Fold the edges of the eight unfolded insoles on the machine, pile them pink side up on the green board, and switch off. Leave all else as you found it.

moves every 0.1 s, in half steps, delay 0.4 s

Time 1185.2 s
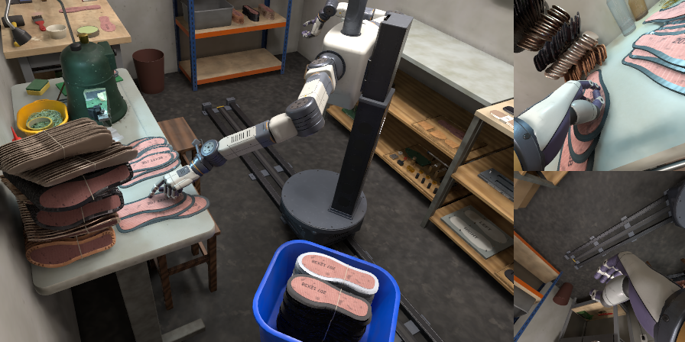C541 R583705804431532565523595478022t515528625i521565625m504565626r488565621l473567609e682669746 L445740488472595485583531546000t532422595i529390621m505460564r490462559l478463554e550660501

L500500500
Li499503501
Li500502501
Li500502500
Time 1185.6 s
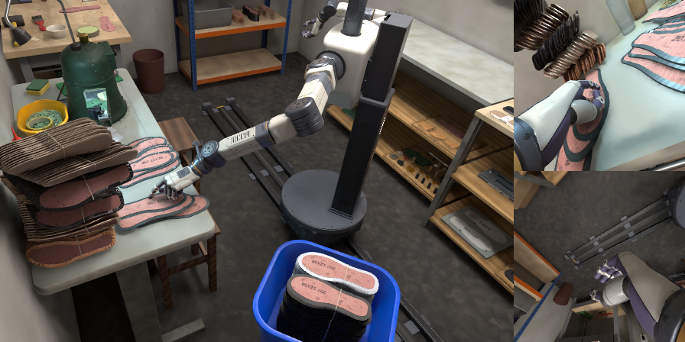C541 R583705804431532565523595478022t515528625i521565625m504565626r488565621l473567609e682669746 L445741488472595485583532546000t532422595i529389621m505460564r490462559l478463554e550660502

hold
hold
L498502512i500502501
L498502525
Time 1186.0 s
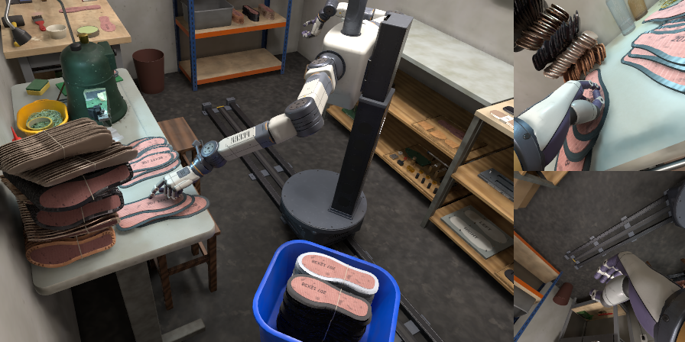C541 R583705804431532565523595478022t515528625i521565625m504565626r488565621l473567609e682669746 L444740488472595485583532546000t532422595i529389621m505460564r490462559l478463554e550660502

L505502540
L515502548i500503501
L533502556
L547502559501500498500
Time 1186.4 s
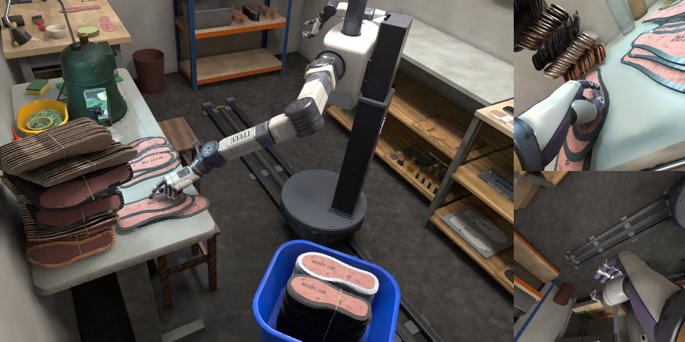C541 R583705804431532565523595478022t515528625i521565625m504565626r488565621l473567609e682669746 L444741489472595485583531546000t532422595i529389621m505460564r490462559l478463554e550660502

L550502551i500503501e535500491
L543502540e542522489
Re498504499 L538502532e551550488
L536502531i500502501e562576492
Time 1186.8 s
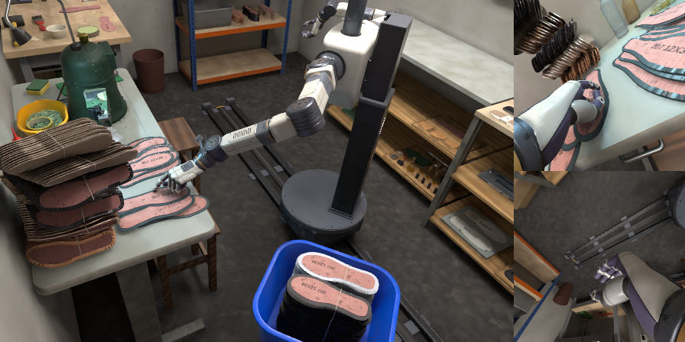C541 R583705804431532565523595478022t515528625i521565625m504565626r488565621l473567609e682669746 L447741498472595485583532546000t532422595i529390621m505460564r490462559l478463554e551660501

L534502531e563586496
L529504527e557596505
L526502522e560614517
L525500519e562640534
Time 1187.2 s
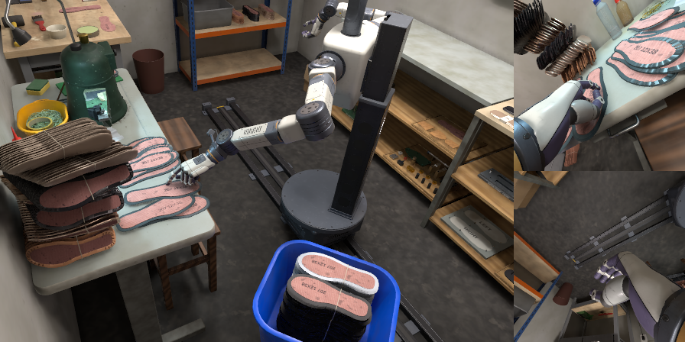C541 R583705804431532565523595478022t515528625i521565625m504565626r488565621l473567609e682670746 L457740507472595485583531546000t532422595i529390621m505460564r490462559l478463554e563668499

L524502521e555656555
L515504518e532614549
Le509550524
hold
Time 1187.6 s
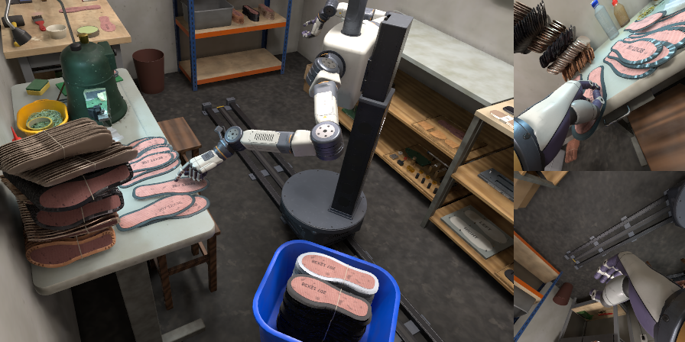C541 R583705804431532565523595478022t515528625i521565625m504565626r488565621l473567609e682670746 L463740512473595485583531546000t532422595i529390621m505460564r490462559l478463554e572683500

hold
hold
hold
Li500503501
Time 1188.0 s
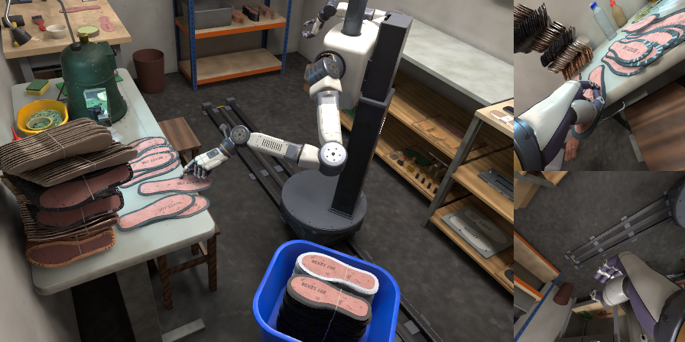C541 R583705804431532565523595478022t515528625i521565625m504565626r488565621l473567609e682670746 L466741515473595485583531546000t532422595i529390621m505460564r490462559l478463554e580705508

hold
hold
L500502500
hold
